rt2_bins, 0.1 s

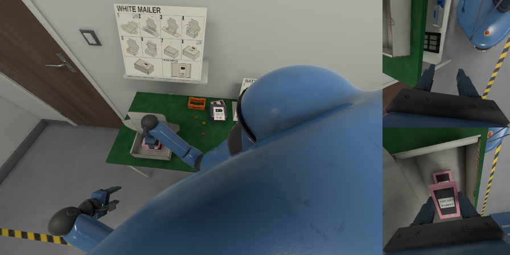R 470 -65 99, 13 13 -98, -72 70 0, 55. L 340 219 97, 19 -35 -92, -66 65 -38, 54. Base. Camera 83 -42 800, 39 -32 -86, -63 -77 0

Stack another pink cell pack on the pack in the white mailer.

0 128 127 128 128 128 128 118 128 128 128 128 128 128 109 128 128 128
